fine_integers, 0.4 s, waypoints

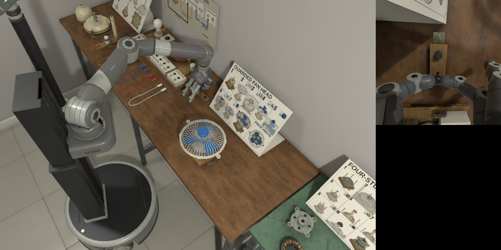R 673 274 39, -5 -2 -100, -93 -35 5, 8, tips 0 -18 157, 30 99 175, 0 13 159, -30 104 172. Base. Camera 291 -921 1388, 15 58 -80, 97 -25 0
67343,27423,3943,25502,-17618,-475,819,0,-1805,15717,3034,9896,17501,0,1344,15926,-3034,10444,17205,0,0,0

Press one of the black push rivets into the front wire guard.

66871,26635,11443,25492,-17612,-481,0,0,-1051,15337,3034,9771,17576,0,89,15285,-3034,9899,17416,7,-1,-5
